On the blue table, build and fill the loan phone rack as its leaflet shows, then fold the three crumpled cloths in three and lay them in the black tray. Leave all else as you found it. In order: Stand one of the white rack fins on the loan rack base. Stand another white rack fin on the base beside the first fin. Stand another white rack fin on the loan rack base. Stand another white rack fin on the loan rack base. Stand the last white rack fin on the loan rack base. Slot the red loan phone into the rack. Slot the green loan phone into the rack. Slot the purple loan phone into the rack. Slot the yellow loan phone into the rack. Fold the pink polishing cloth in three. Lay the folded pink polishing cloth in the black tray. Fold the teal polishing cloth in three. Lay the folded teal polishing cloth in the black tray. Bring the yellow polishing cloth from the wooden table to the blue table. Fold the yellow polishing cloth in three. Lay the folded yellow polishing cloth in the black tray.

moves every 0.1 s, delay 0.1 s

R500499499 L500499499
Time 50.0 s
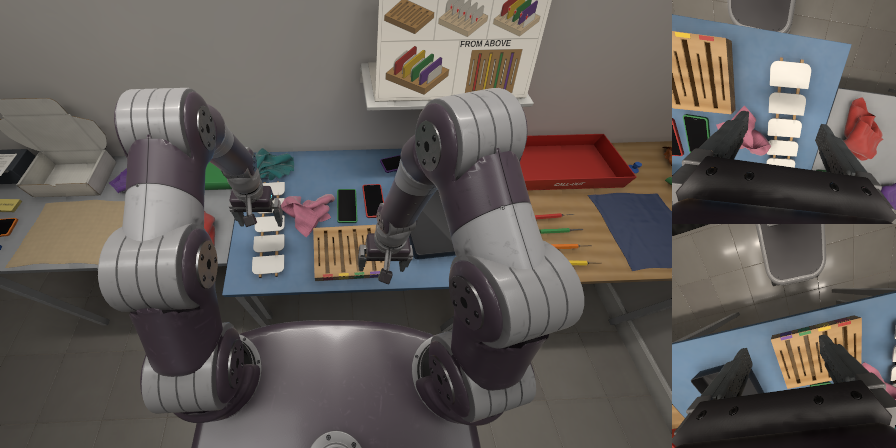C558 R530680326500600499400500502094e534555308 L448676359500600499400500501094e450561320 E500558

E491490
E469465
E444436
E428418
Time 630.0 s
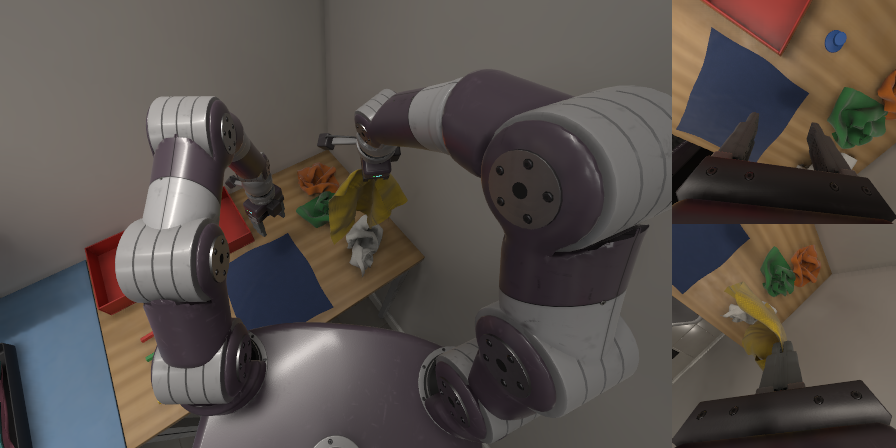C558 R519624361504591542491459591002e539537281 L454681364500600500558500581069e454565324 E505557

B482511512
B471518519
B462523524
B455527529
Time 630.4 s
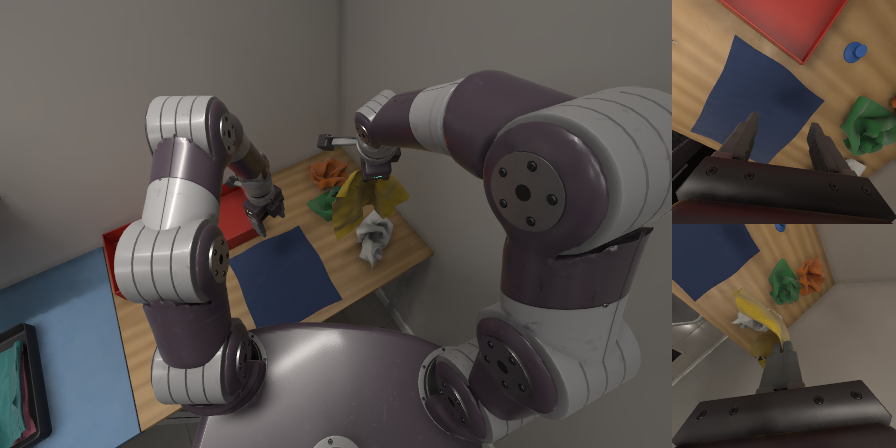C558 R519624360504591542491459591002e539536280 L453681362500600500558500581069e455565324 E505557

B449530533
B446532535
B446532535
B448531533
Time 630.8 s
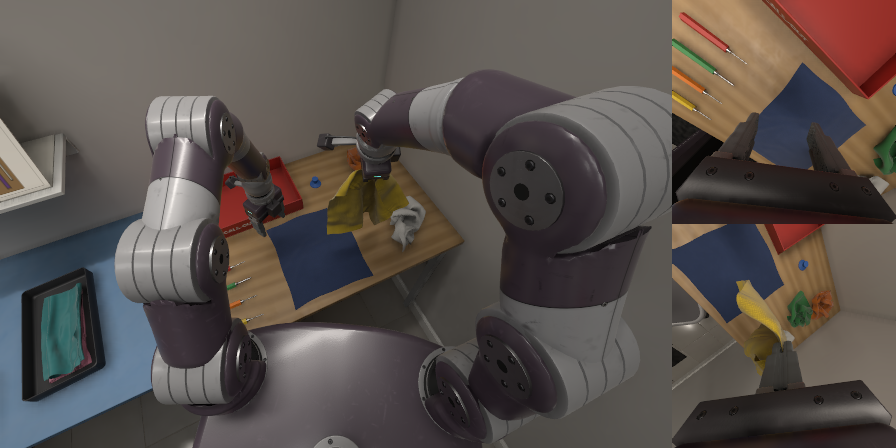C558 R519624361504591542491459591002e541537283 L454681363500600500558500581069e458565327 E505557

B452529531
B458525528
B466521522
B475515516
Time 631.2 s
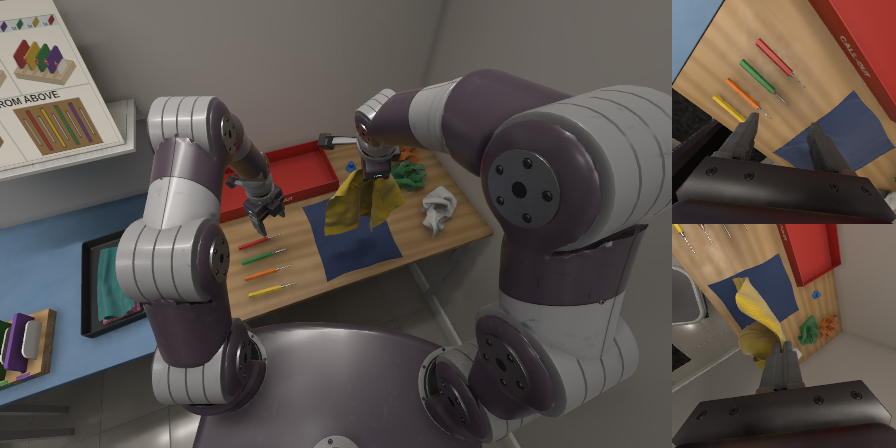C557 R520623362505591542491459591002e541537284 L455681364500600500558500581069e458566328 E505557

B486509509
B495504504
B499506503
B498513505
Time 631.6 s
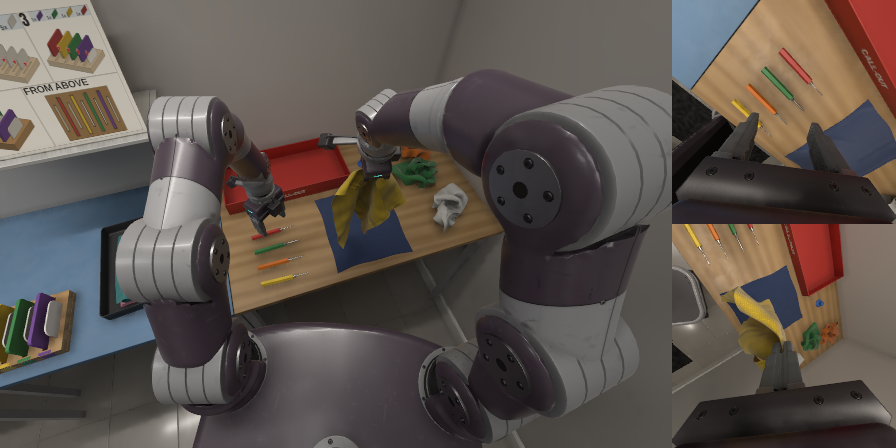C557 R520623362504591542491458591002e539537282 L454681364500600500558500581069e455565325 E505557

B496522509
B493531512
B491538515
B490545518
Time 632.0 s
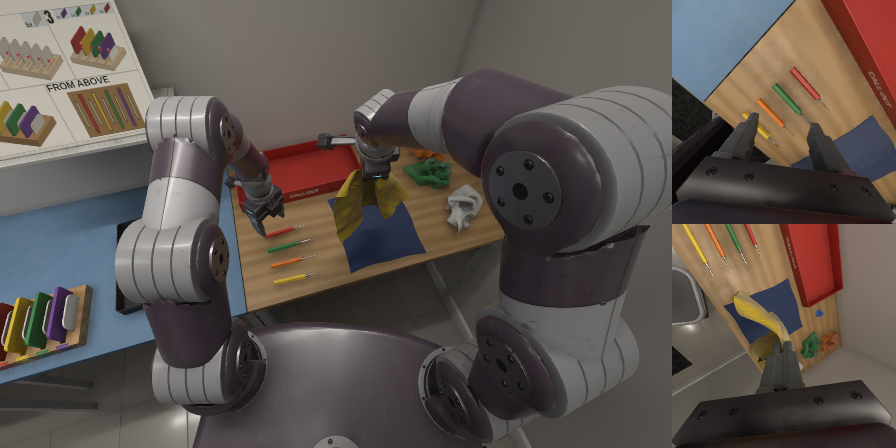C558 R519624361504591542491459591002e540537280 L453681363500600500558500581069e455565324 E505557

B489551521
B488556523
B487559525
B486563526
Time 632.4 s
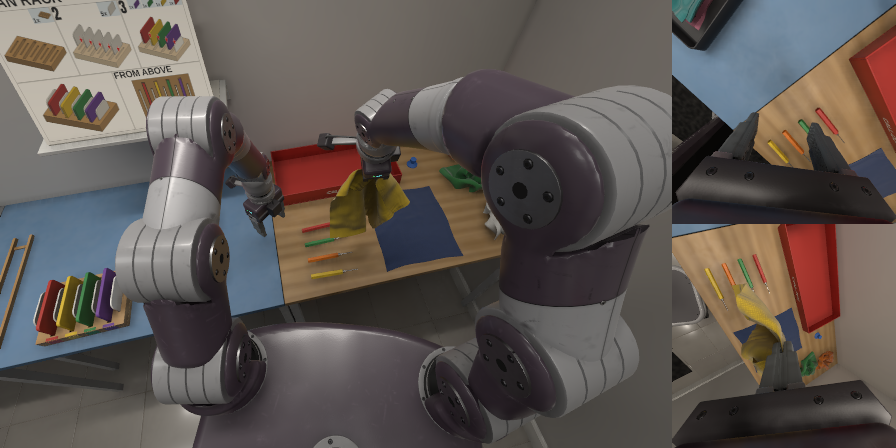C558 R519624361504591542491459591002e541537280 L454681363500600500558500581069e458565325 E505557

B485566527
B485568528
B485568528
B485567528
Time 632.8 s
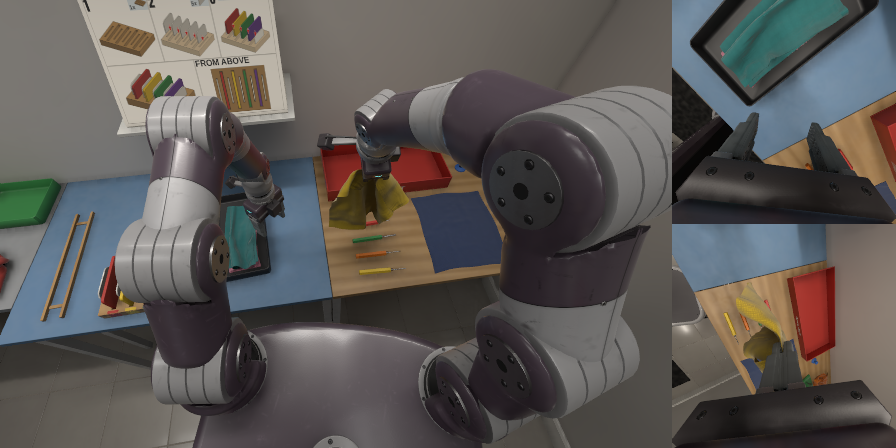C558 R519624361504591542491459591002e543537281 L454681364500600500558500581069e459565325 E505557

B485565527
B486563526
B487560524
B488556523
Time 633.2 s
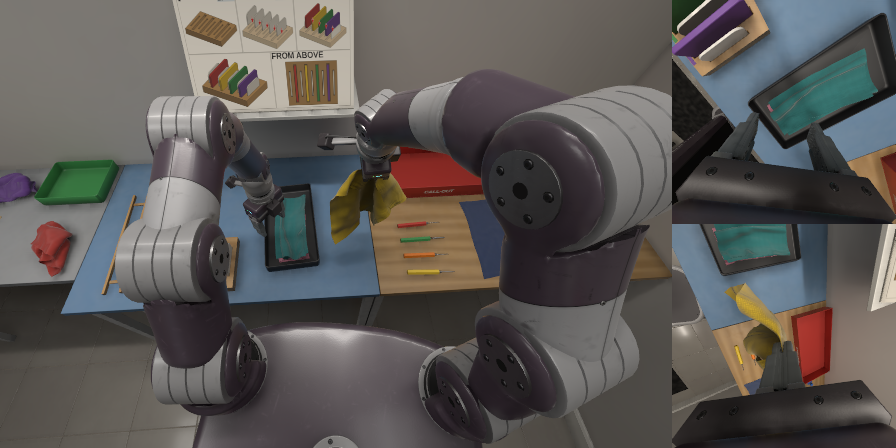C558 R520624361505591542491459591002e543537281 L454681364500600500558500581069e459565325 E505557

B489550521
B490544518
B492537515
B494530512
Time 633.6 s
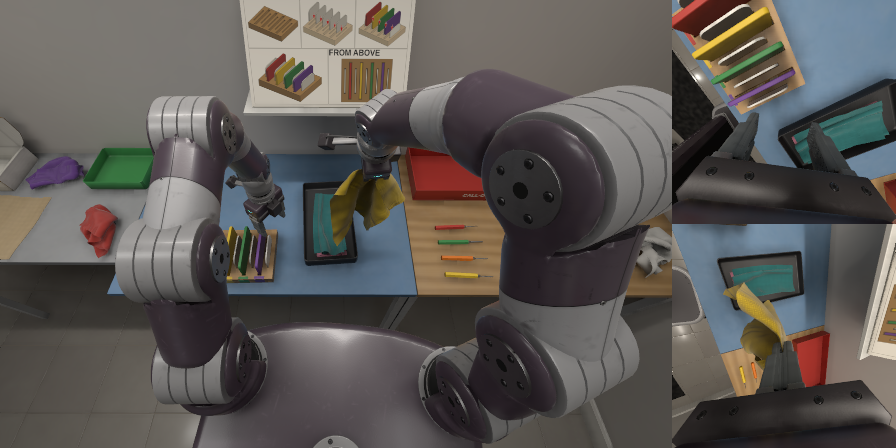C558 R520624361505591542491459591002e542537281 L455681364500600500558500581069e458565325 E505557

B495522509
B497514506
B499506503
B501506501
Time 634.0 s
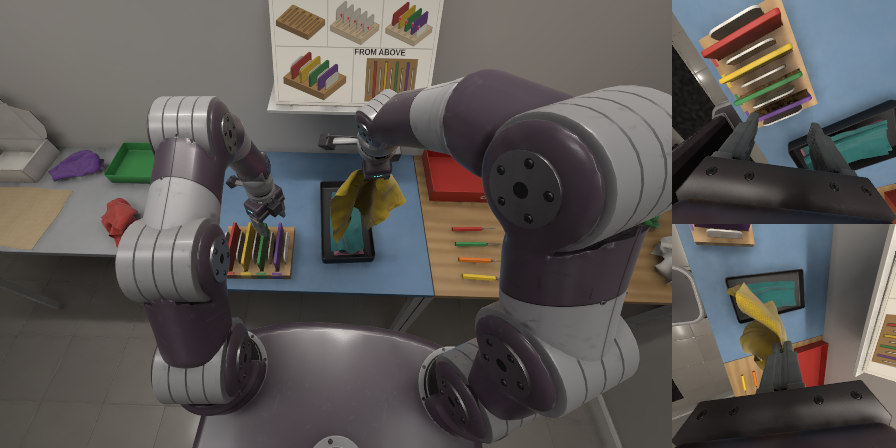C558 R520624362505591542491459591002e540537281 L455681364500600500558500581069e456565325 E505557

B503513500
B506523499
B509533500
B511542500
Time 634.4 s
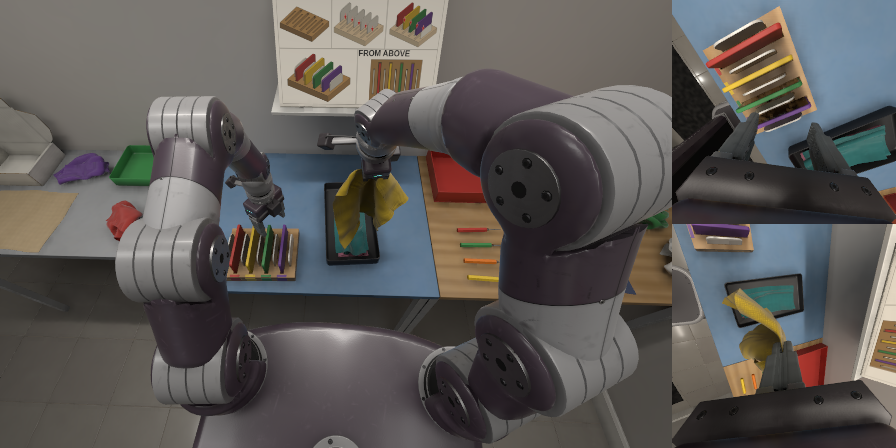C558 R519624362504591542491458591002e538537281 L453681364499600500558500581069e454566324 E505557

B512550500
B514556500
B515560500
B516562500
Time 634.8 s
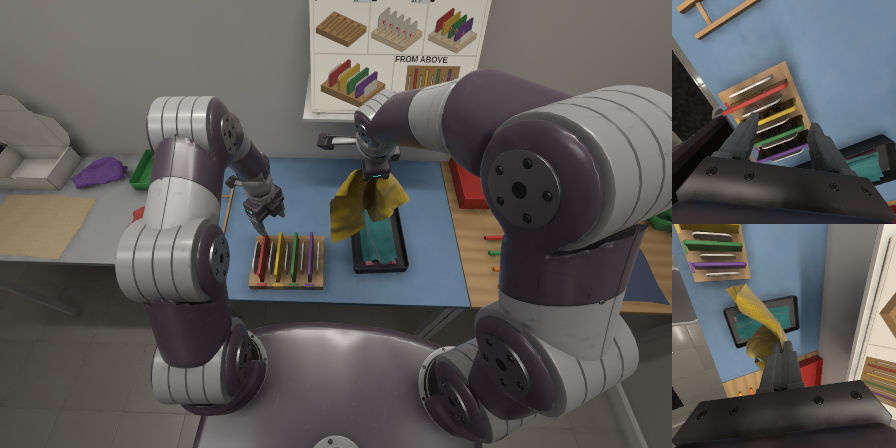C558 R519624362504591542491459591002e541537280 L454681364500600500558500581069e457566323 E505557

B516564500
B516564500
B516562500
B515558500
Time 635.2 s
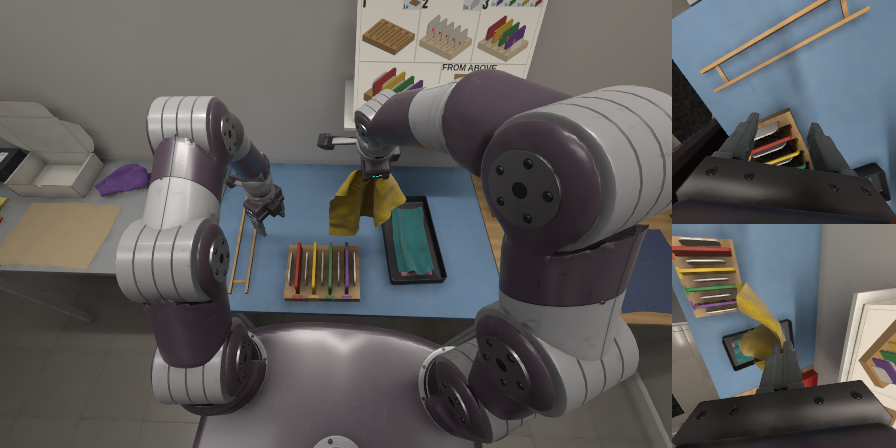C558 R520624361504591542491459591002e542537280 L454681364500600500558500581069e458565323 E505557

B514553500
B512547500
B510539499
B507530499
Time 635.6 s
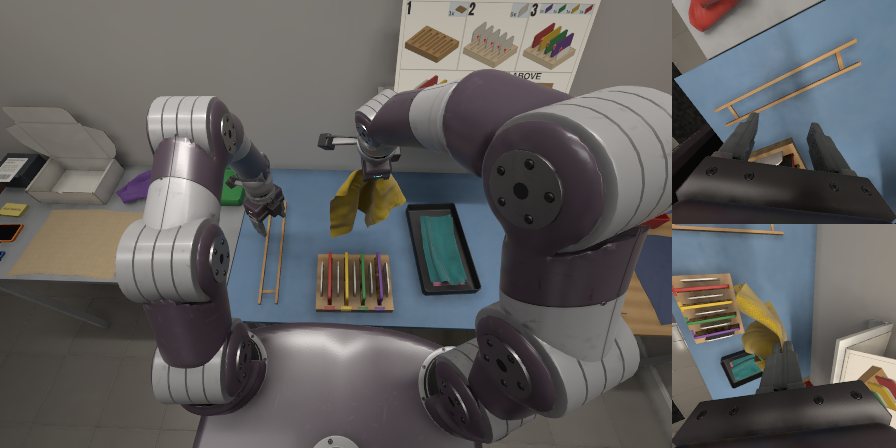C558 R520624361505591542491459591002e542537280 L455681363500600500558500581069e457565323 E505557

B505520500
B503510501
hold
hold
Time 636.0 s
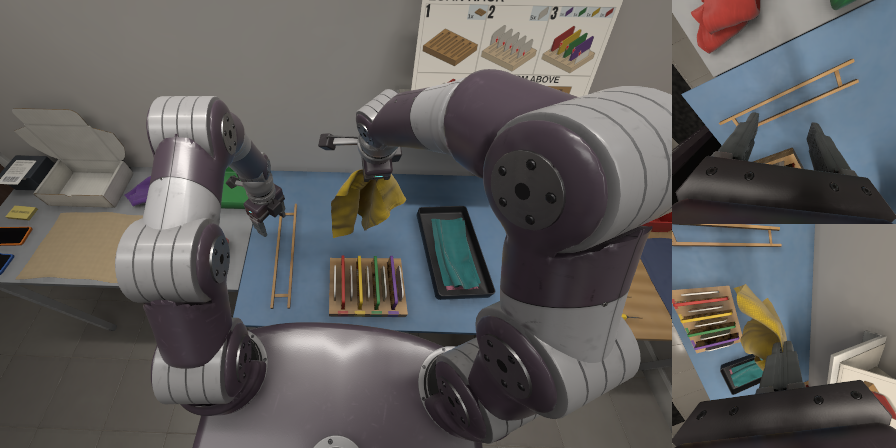C558 R520624361505591542491459591002e540537280 L455681363500600500558500581069e456565324 E505557

hold
hold
hold
hold
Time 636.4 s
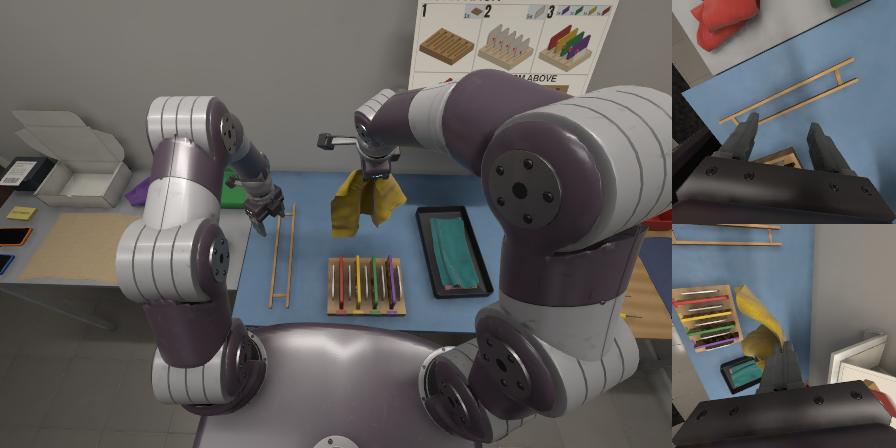C558 R519624361504591542491459591002e538537281 L454681364500600500558500581069e454565324 E505557

hold
hold
hold
hold
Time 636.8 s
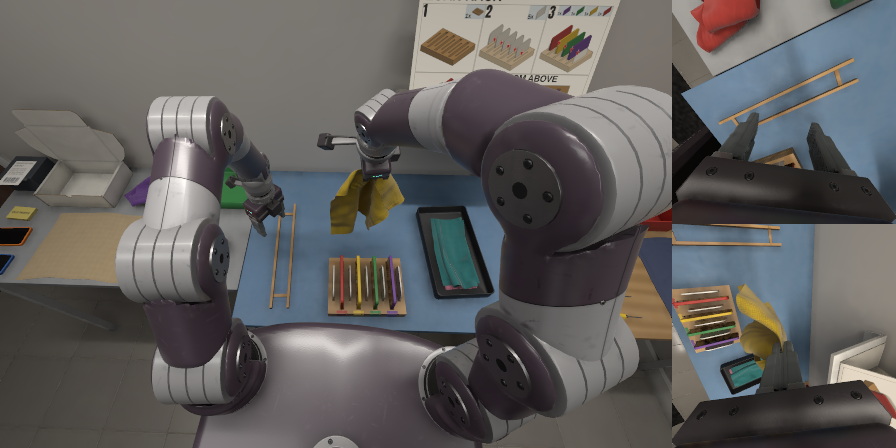C558 R519624361504591542491459591002e538537281 L454681364500600500558500581069e454565324 E505557

hold
hold
hold
hold
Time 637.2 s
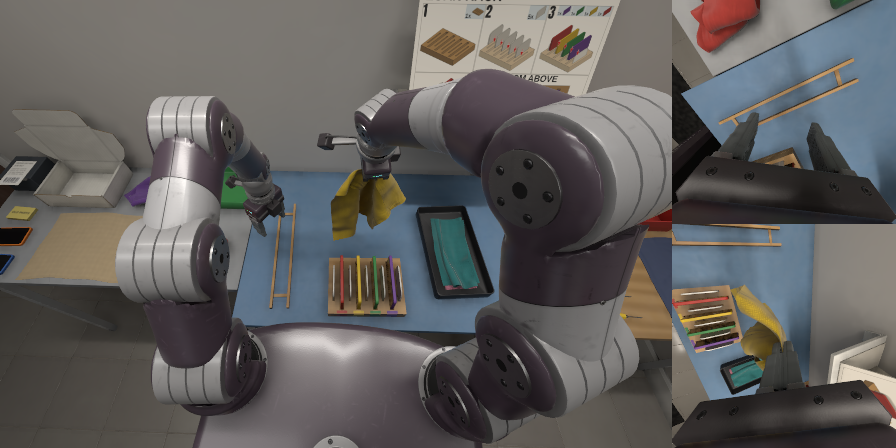C558 R519624361504591542491459591002e539537281 L454681364500600500558500581069e454565324 E505557

hold
hold
hold
hold
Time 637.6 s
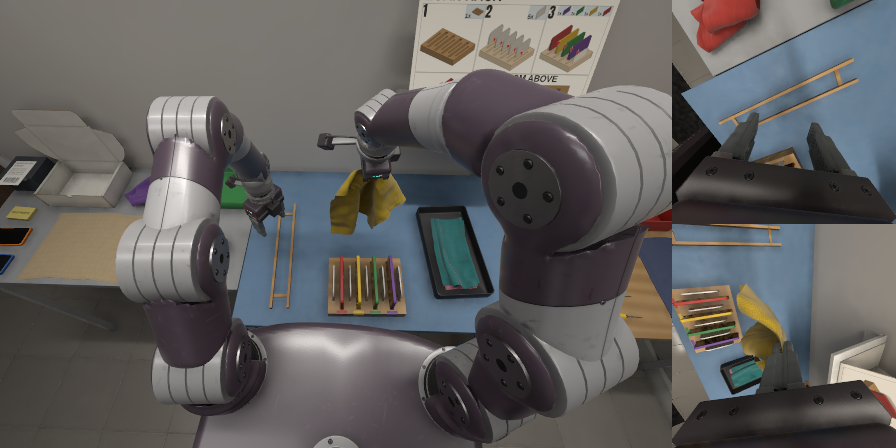C558 R519624361504591542491459591002e539537281 L454681364500600500558500581069e454565324 E505557

hold
hold
hold
hold
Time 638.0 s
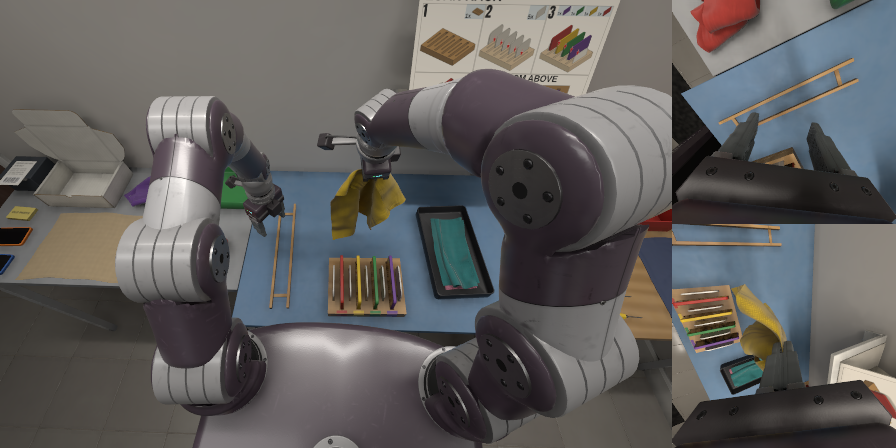C558 R519624361504591542491459591002e539537281 L454681364500600500558500581069e454565324 E505557

hold
hold
hold
hold
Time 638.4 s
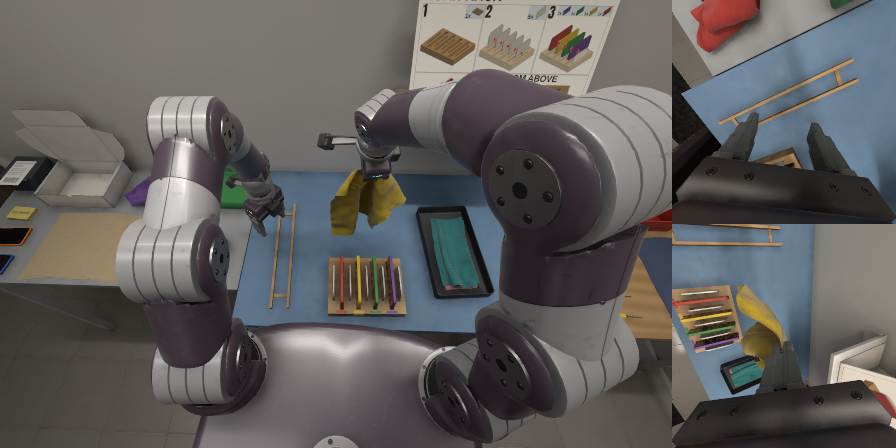C558 R519624361504591542491459591002e539537281 L454681364500600500558500581069e454565324 E505557

hold
hold
hold
hold
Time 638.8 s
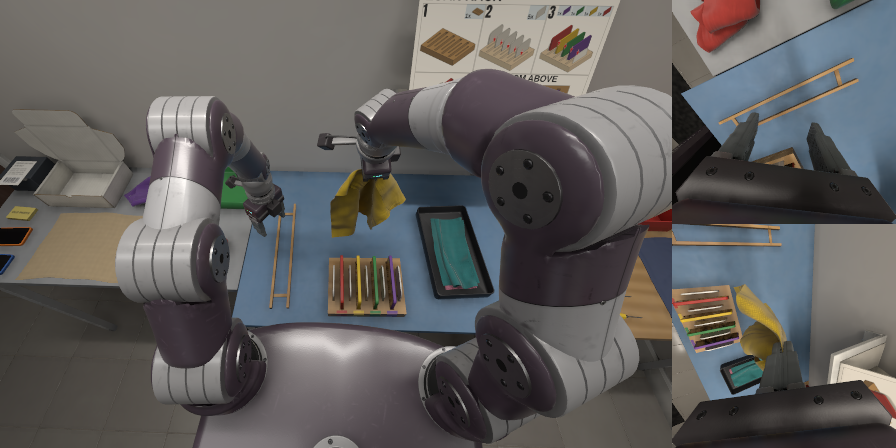C558 R519624361504591542491459591002e539537281 L454681364500600500558500581069e454565324 E505557

hold
L504499497500498497500
L509498496499495494497
L514498494498492491500
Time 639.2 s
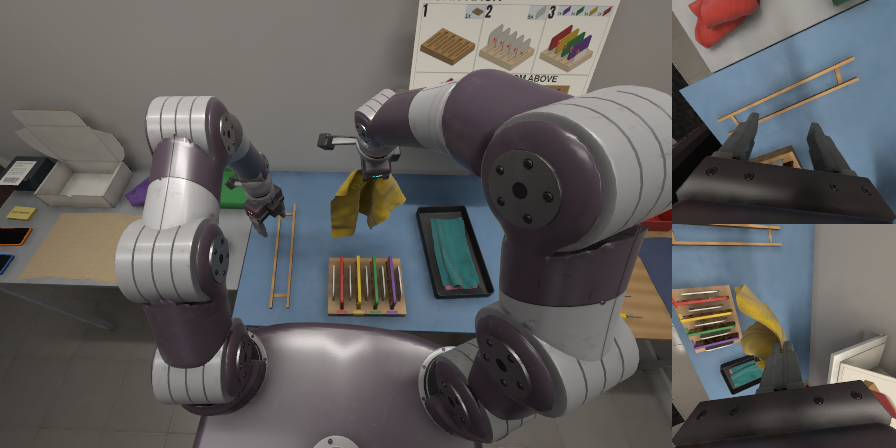C558 R519624361504591542491459591002e539537281 L455681363503600500556499583069e454565324 E505557

L519497493497490489497
L521497492497490487500
L521496492498490487496
L520496493498489487500
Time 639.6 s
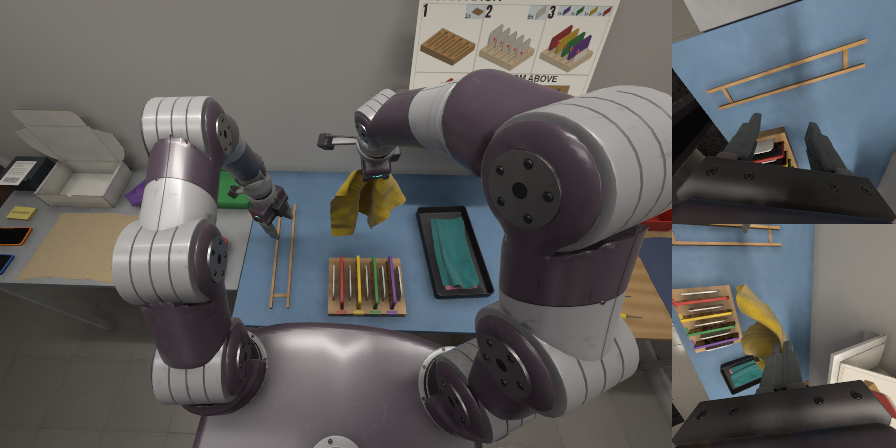C558 R519624361504591542491459591002e539537281 L463680360520598497543494590058e453565324 E505557

L520496493497489486497
L521496493497489486500
L521496493498489487497
L520495494498489487500
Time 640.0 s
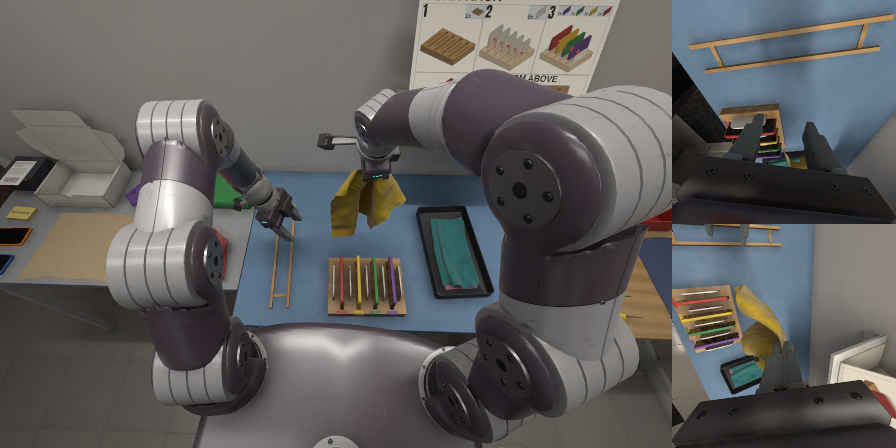C558 R519624361504591542491459591002e539537281 L472679358539592498525491596052e451566323 E505557

L520495493497489486496
L520496493497489486500
L520496493498489487497
L520495493498489487500
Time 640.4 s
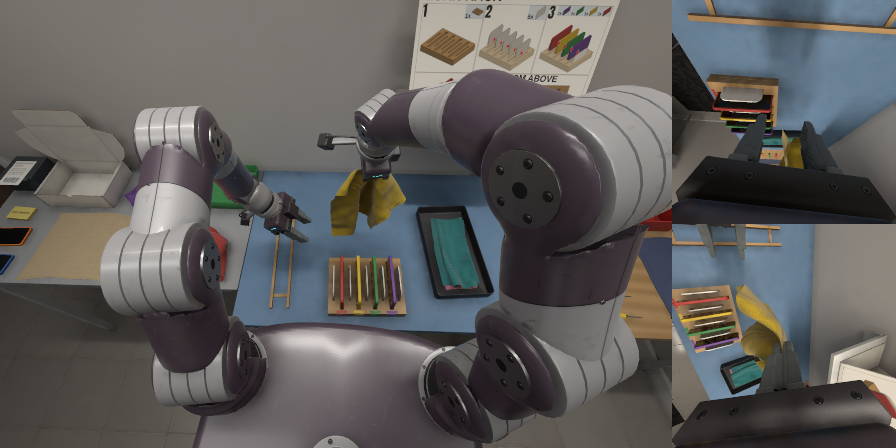C558 R519624361504591542491459591002e539537281 L481678355556583503507492599045e450567322 E505557

L520495493497489486496
L520495494497489486500
L519495494498490487500
L515495495498492490500
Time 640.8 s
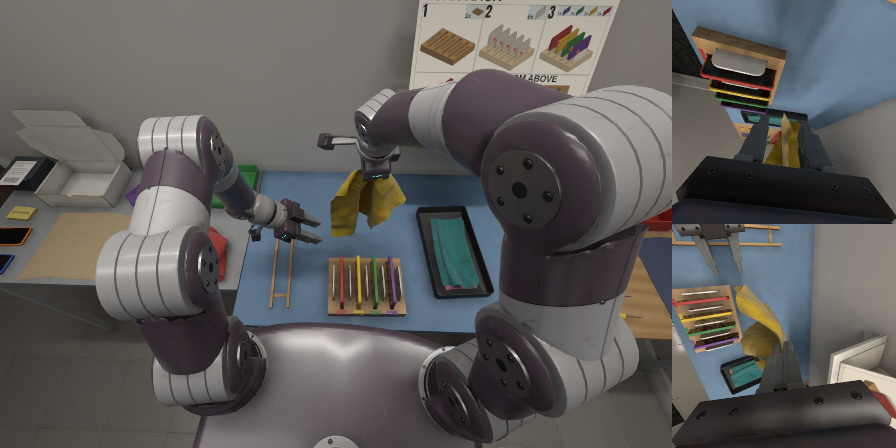C558 R519624361504591542491459591002e539537281 L489676353570571510489497599041e450570321 E505557

L510496496499494493500
L505498498500497496500
hold
hold
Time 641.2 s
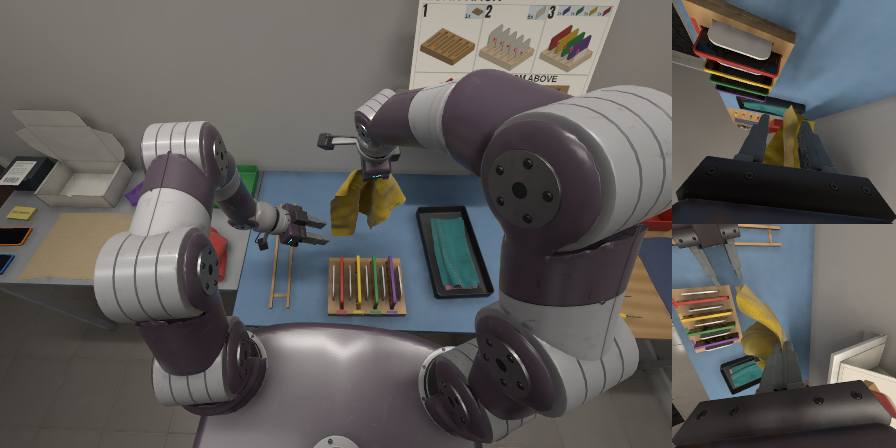C558 R519624361504591542491459591002e538537281 L493675352575564515481500598041e450572320 E505557

hold
L502501501
L504503503
L507505504
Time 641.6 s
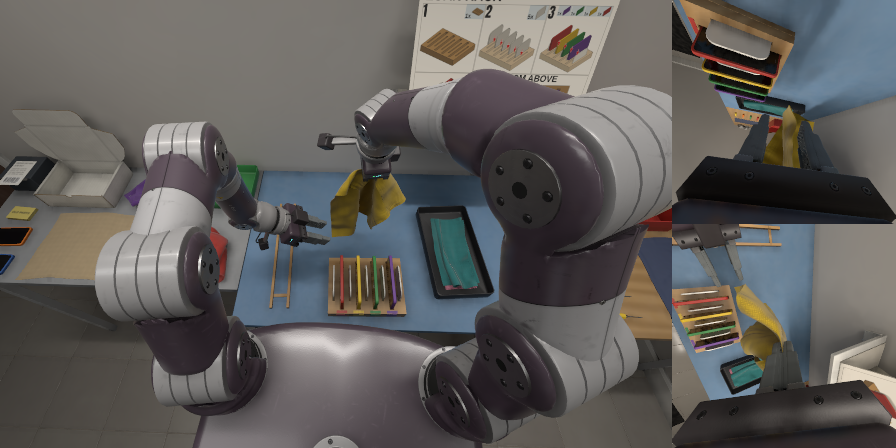C558 R519624361504591542491459591002e539537281 L493676353575564515481500598041e451572321 E505557

L508507504500500500497
L509508503
L510508502
L511508502
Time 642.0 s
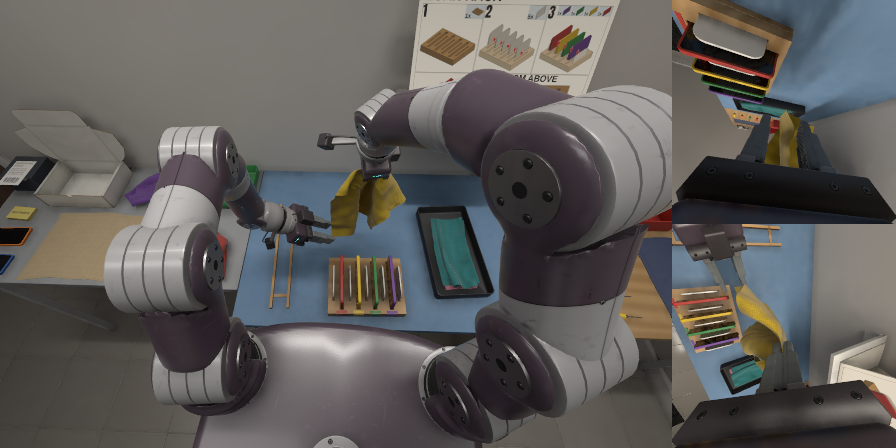C558 R519624361504591542491459591002e539537281 L497679354575564514481500598038e453576323 E505557

L511507502
L509506501
L506504500
L503502500
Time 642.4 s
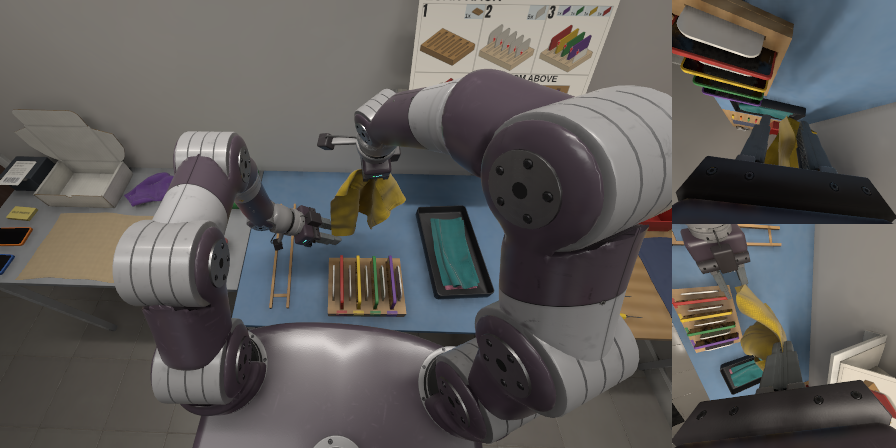C558 R519624361504591542491459591002e538537281 L501682355575564515481500598038e456579324 E505557

hold
hold
hold
L500499499500500500482
hold
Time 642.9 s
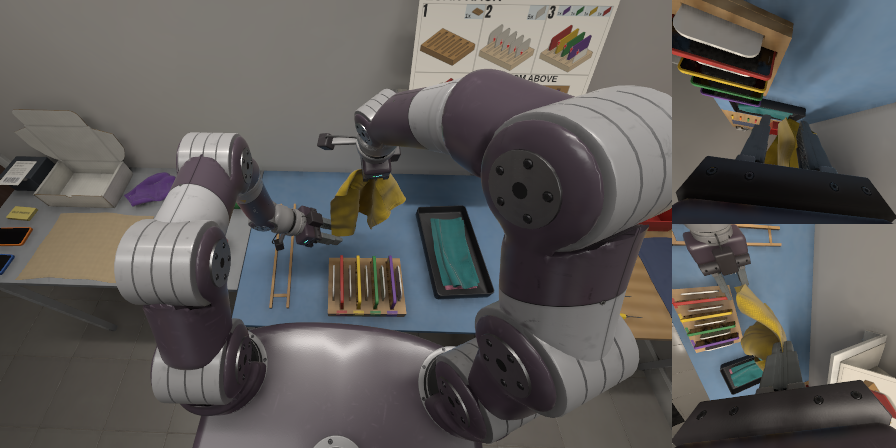C558 R519624361504591542491459591002e539537281 L501683356575564515481500598038e457580325 E505557

hold
hold
L500499499500500500480
hold
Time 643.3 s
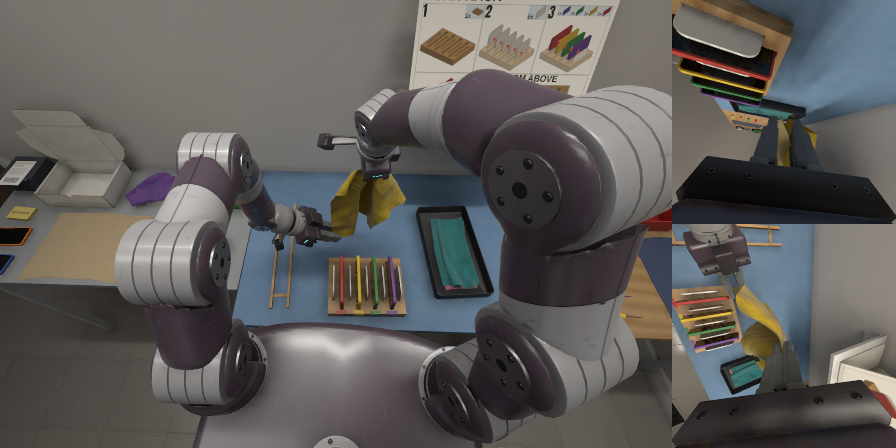C558 R519624361504591542491459591002e539537281 L501683356575564515481500598020e456580325 E505557

hold
hold
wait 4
R509500499499495498500 L497491500500500502500
R517501500499489495500 L494483501500501505500
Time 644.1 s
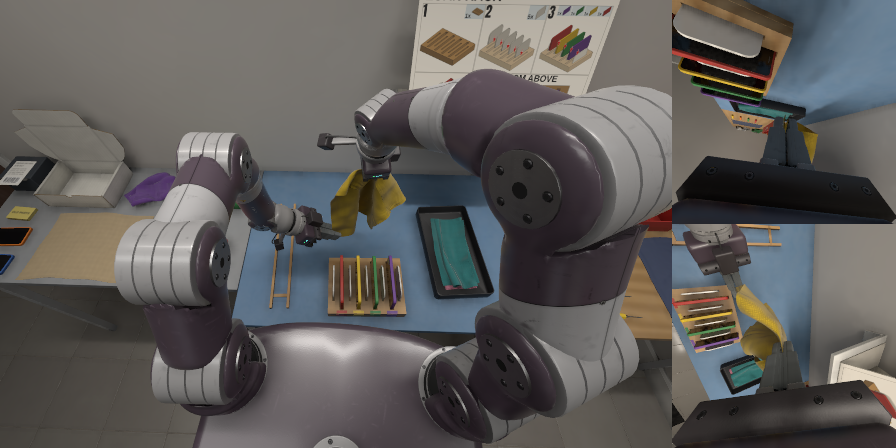C558 R520624361504591542490459591002e539537281 L501683356575565514481500598007e456580325 E505557

R520502499498487494500 L493479502500501506500
R520502499498487494500 L493477502500501506500
R519502500498487495500 L493475502501501507500
R518502500498487494500 L494474503501502507500
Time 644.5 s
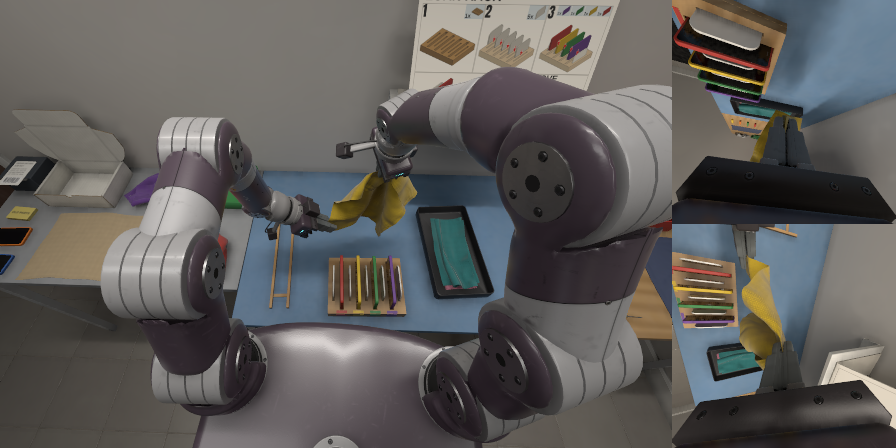C558 R528625362504592540469463588002e541536281 L497673357569571514482498598007e456570320 E505557

R517502500498486494500 L495472503501502508500
R516502500499486494500 L496470504502501508500
R514502500499486494500 L498468504503501509500
R513501500498485494500 L499465504503502509500
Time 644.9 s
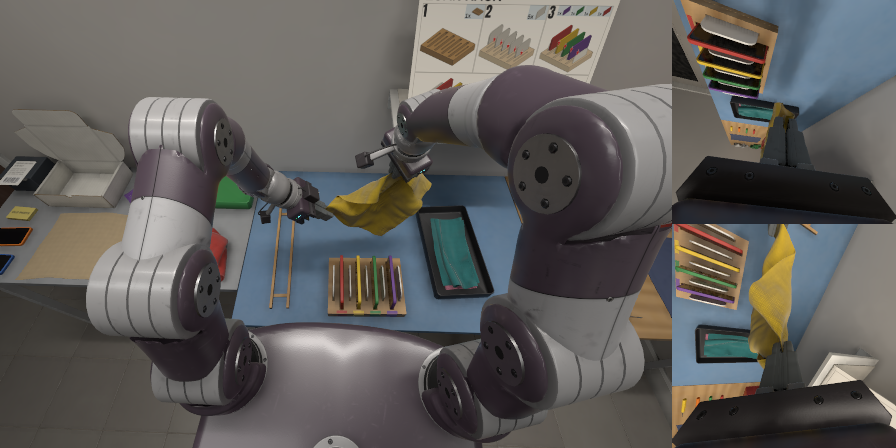C558 R535626362503593538448469580002e543536282 L495661359560578515485493599007e457559313 E505557

R513501500498485495500 L499460504504502510500
R512502500499485495500 L499456505506501511500
R511502500499484495500 L500453506507501512500
R510501500499484495500 L500453506507502513500
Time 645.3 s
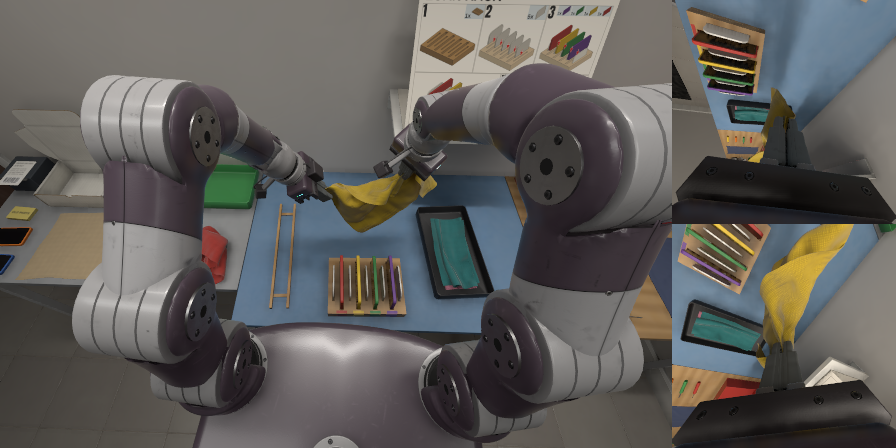C558 R541628362502593536429476566002e545537283 L495643362548586520488483598007e459546302 E505557

R509501500499484496500 L500454506507502513500
R509502500499484496500 L500456506507501512500
R509502500499484496500 L500461506507501512500
R509501499499483496537 L500466505506501511500
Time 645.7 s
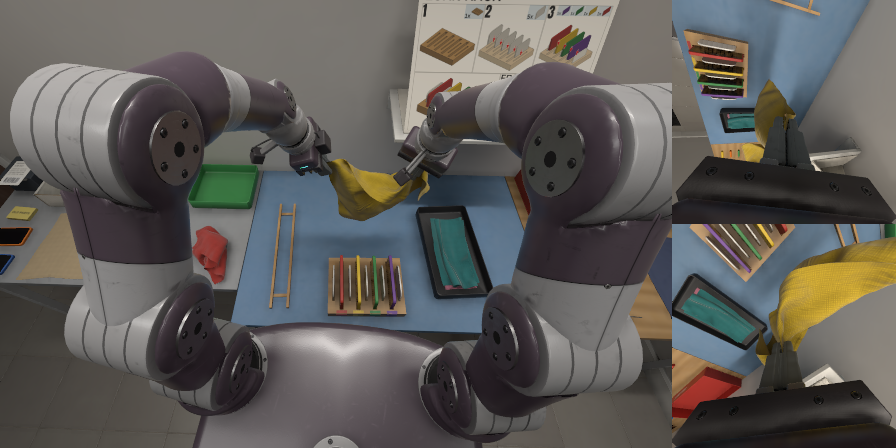C558 R545629363499594534413482547002e547537285 L495623365532590529495471595007e461537290 E505557

R509501498499483497500 L500471503505501511500
R510501497499483498500 L500473502505502511500
R509501497499483498500 L500476502504502510500
R508501497499483499500 L500480502503501508500
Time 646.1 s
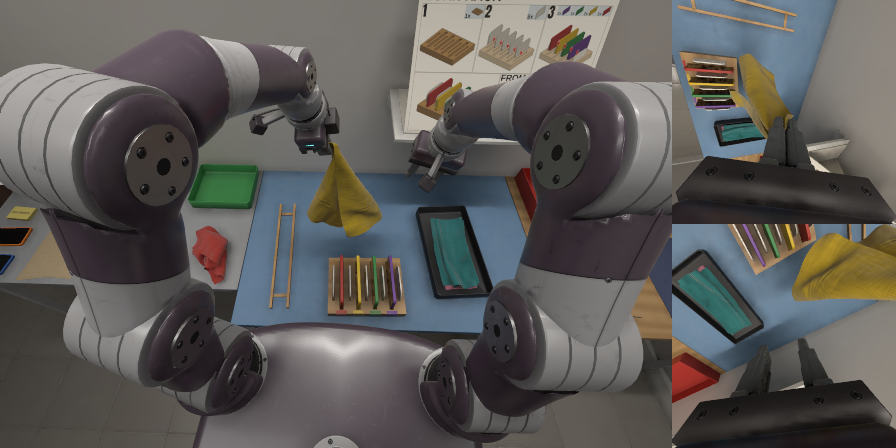C558 R549629362493595531404486523039e549538286 L495611367517592536503463593007e462535284 E505557

R506501497499483499500 L500487501503500507500
R503502497500483499500 L499492500502500506500
R502503497501483499500 L499494499502500504500
R502503497501483500500 L499495499501499503500
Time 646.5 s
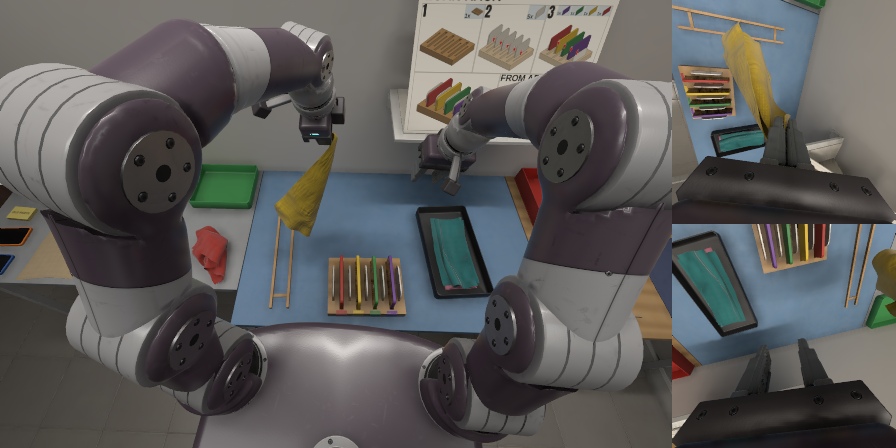C558 R551630362487595528401487497039e551538287 L495606368508592539507460591007e463534283 E505557

R501503496501483500500 L500496498501499503500
R501503496501484500500 L500497499501500503500
R502503496502484500500
R501504496503483500500
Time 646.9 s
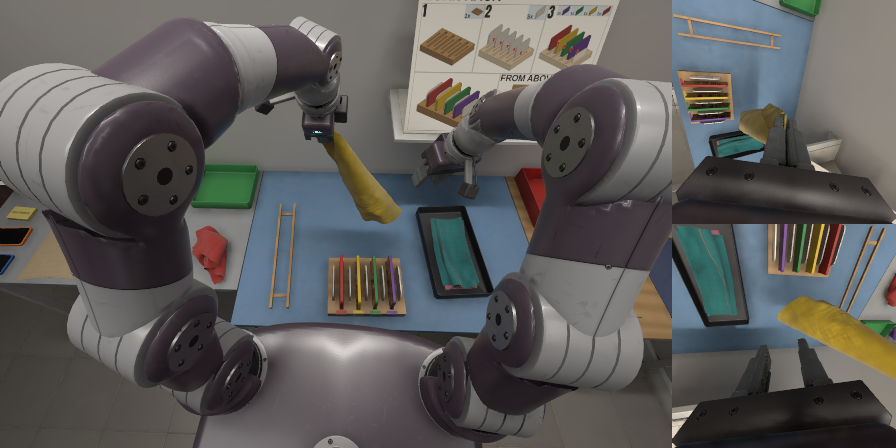C558 R552632361480595525405487473039e553539289 L495604368504591541508459591007e463534283 E505557

R500504496503484500500
R500504495503484500500
R501504495503484500500 L500499498
R501505495503484501500
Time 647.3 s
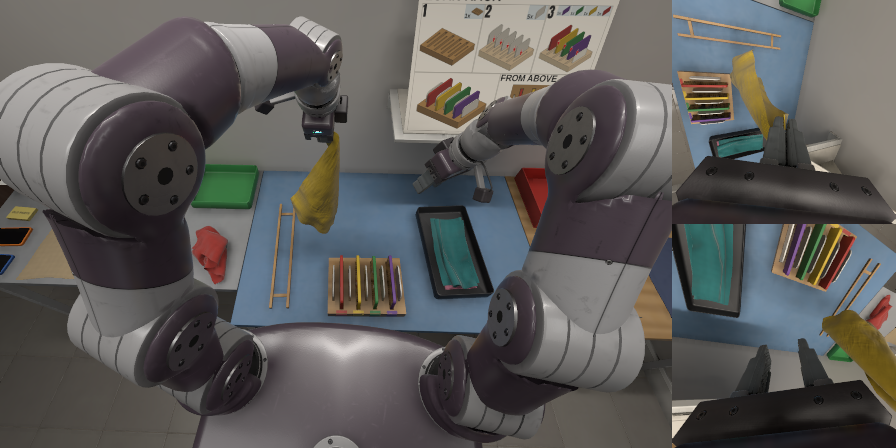C558 R552634359473593524415488449039e555540290 L495604368504591540508459591007e463534283 E505557

R500506495503485501500
R500506495504485501500
R500506495504485501500
R500506495504485501500
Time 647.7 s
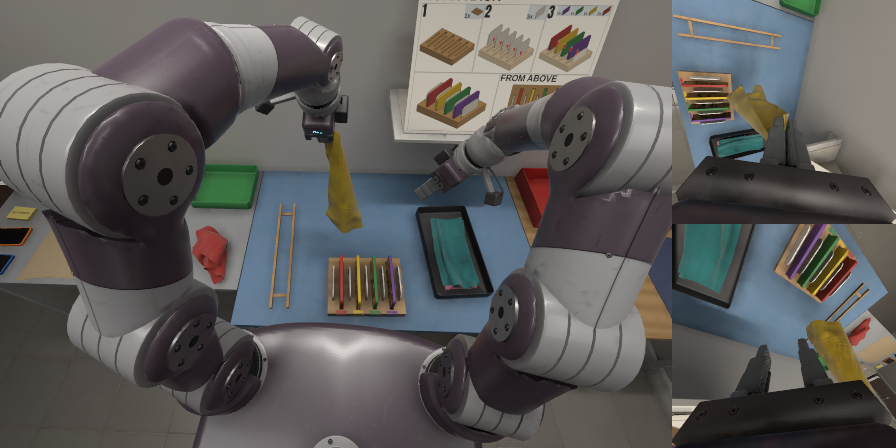C558 R552637357466592521429490430039e557542291 L495604367504591540508459591007e463534283 E505557

R500506495505486501500
R500506494505486501500
R500506494505486501500
R500506495505487501500
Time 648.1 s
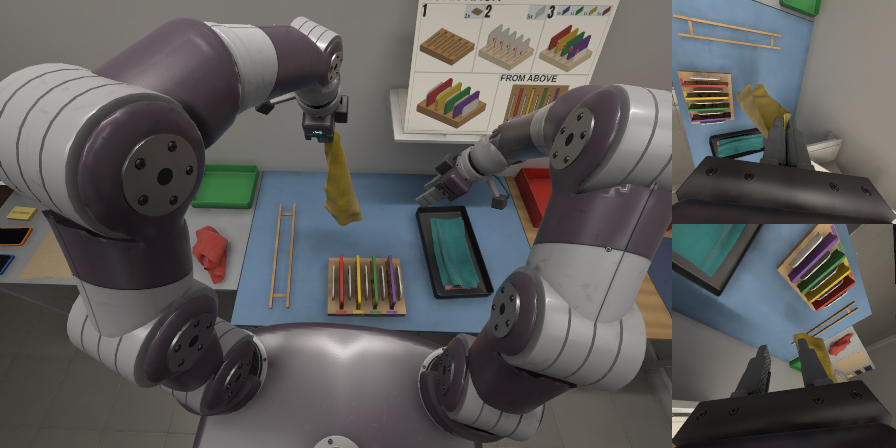C558 R552640355460590519447495415039e560544293 L495604367504591540508459591007e463534283 E505557

R499506494505487501500
R499506494506487502500
R500507494506488502500
R500507495505489501500
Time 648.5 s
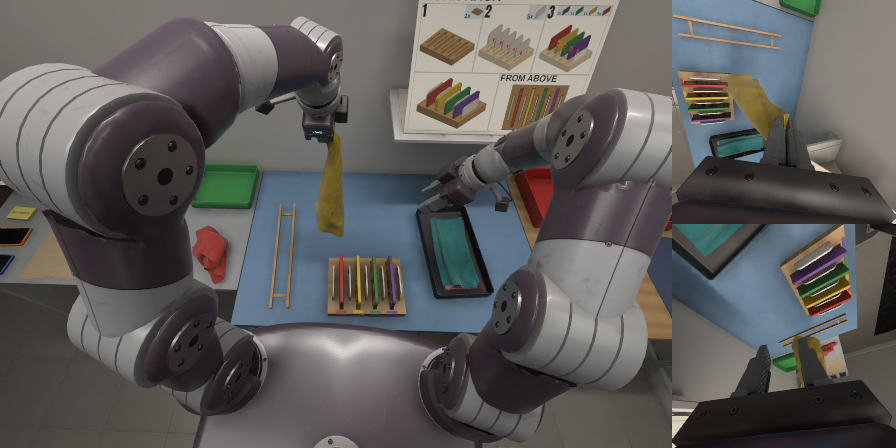C558 R552643353454587518465501406039e562546295 L495604367504591540508459591007e463534283 E505557

R499504496503493501500
hold
hold
hold
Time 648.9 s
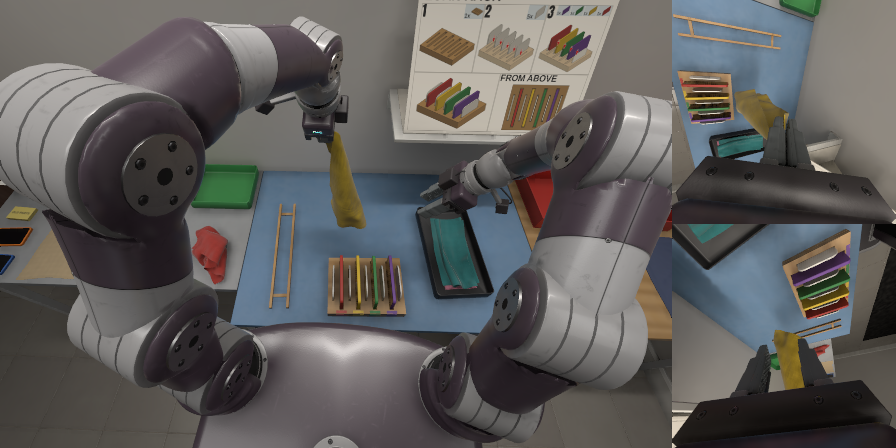C558 R552645352451585518473504404039e563547296 L495604367504591540508459591007e463534283 E505557

hold
hold
R499499499 L498500499
hold
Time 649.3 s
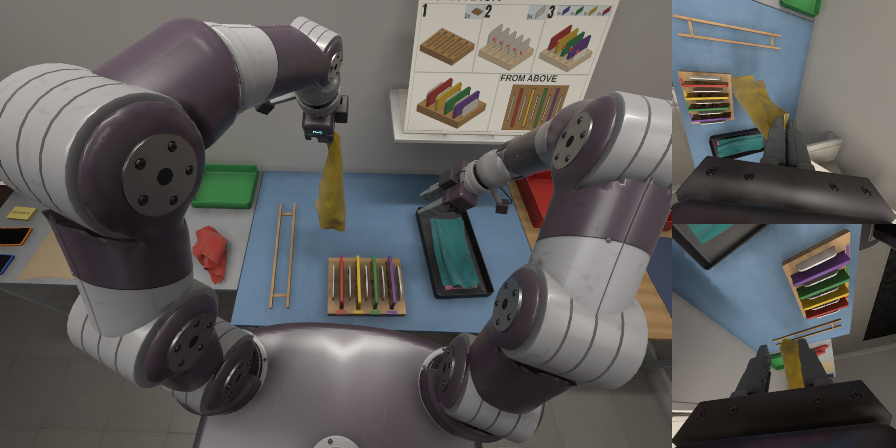C558 R552645352451586518473504404039e563547296 L495604367504591540508459591007e463534283 E505557

hold
hold
hold
hold
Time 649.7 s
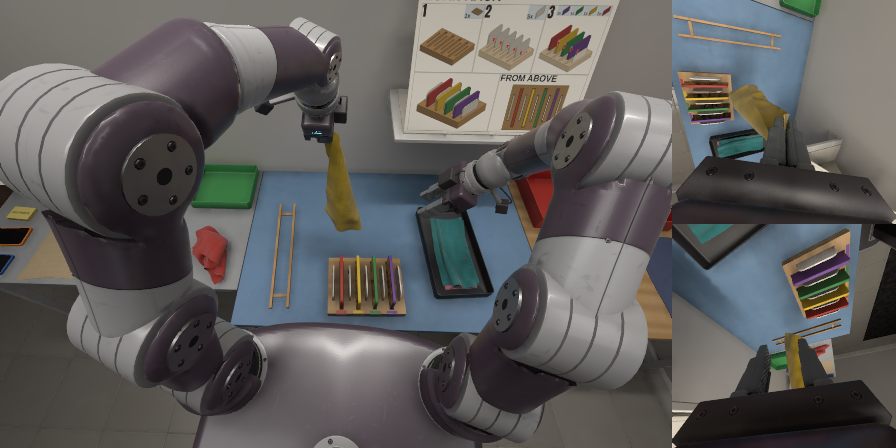C558 R552645352451586518473504404039e563547296 L495605367504591540508459591007e463534283 E505557

hold
hold
hold
hold
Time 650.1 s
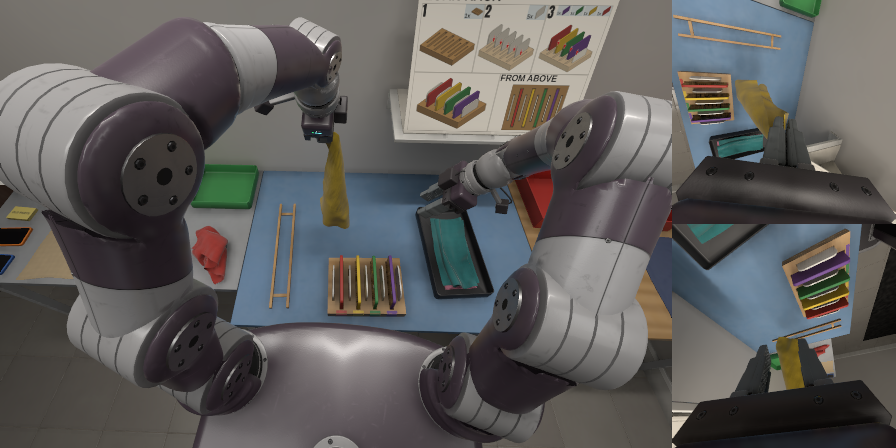C558 R552645352451586518473504404039e563547296 L495605367504591540508459591007e463534283 E505557

hold
hold
hold
hold
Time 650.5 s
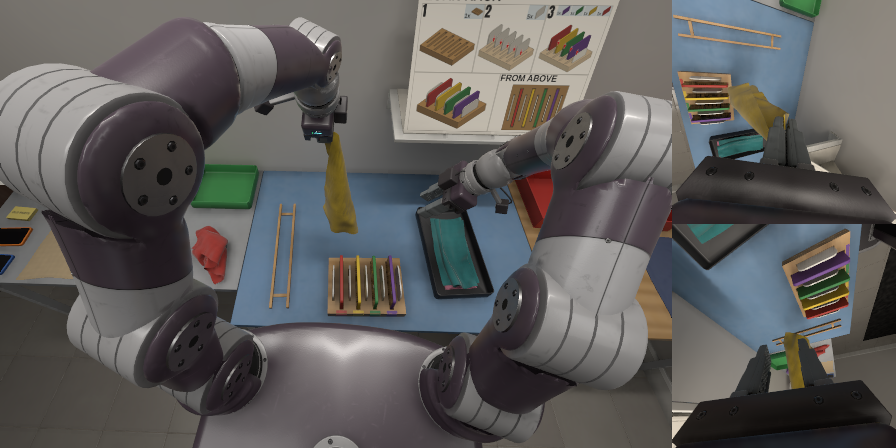C558 R552645352451586518473504404039e563547296 L495605368504591540508459591007e463534283 E505557

hold
hold
hold
hold
